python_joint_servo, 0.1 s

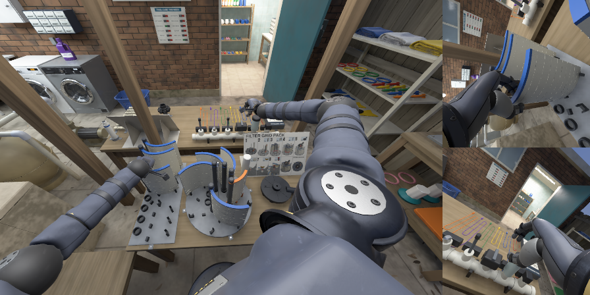R joints 81 74 -112 67 1 -21 115, 614 -682 1093, 45 -21 -87, 70 -52 49, 34, tips 15 22 124, 23 72 126, 6 72 125, -10 40 66, -21 39 59. L joints 62 2 -86 55 24 -50 22, 679 -37 972, 32 35 -88, -73 68 0, 23, tips 15 -27 124, 24 -66 125, 6 -64 126, -10 -41 66, -21 -39 59. Torso joints 879. Base. Head -40 46. Camera 112 -52 1591, 53 -45 -72, -64 -77 0
right.servo_j([1.419, 1.289, -1.952, 1.169, 0.020, -0.364, 2.005])
right.gripper.move(0.034)
right.move_thumb(0.015, 0.022, 0.124)
right.move_index(0.023, 0.072, 0.126)
right.move_middle(0.006, 0.072, 0.125)
right.move_ring(-0.010, 0.040, 0.066)
right.move_little(-0.021, 0.039, 0.059)
left.servo_j([1.088, 0.030, -1.498, 0.968, 0.419, -0.864, 0.393])
left.gripper.move(0.023)
left.move_thumb(0.015, -0.027, 0.124)
left.move_index(0.024, -0.066, 0.125)
left.move_middle(0.006, -0.064, 0.126)
left.move_ring(-0.010, -0.041, 0.066)
left.move_little(-0.021, -0.039, 0.059)
torso.move(0.879)
base.move(0.000, 0.000, 0.000)
head.move(-0.699, 0.803)

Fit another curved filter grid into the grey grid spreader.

right.move_thumb(0.015, 0.023, 0.124)
right.move_index(0.024, 0.072, 0.126)
right.move_middle(0.006, 0.071, 0.125)
right.move_ring(-0.010, 0.040, 0.065)
right.move_little(-0.022, 0.039, 0.058)
left.servo_j([1.078, 0.020, -1.499, 0.945, 0.410, -0.847, 0.394])
left.gripper.move(0.015)
left.move_thumb(0.015, -0.031, 0.124)
left.move_index(0.024, -0.061, 0.125)
left.move_middle(0.006, -0.058, 0.126)
left.move_little(-0.022, -0.039, 0.060)
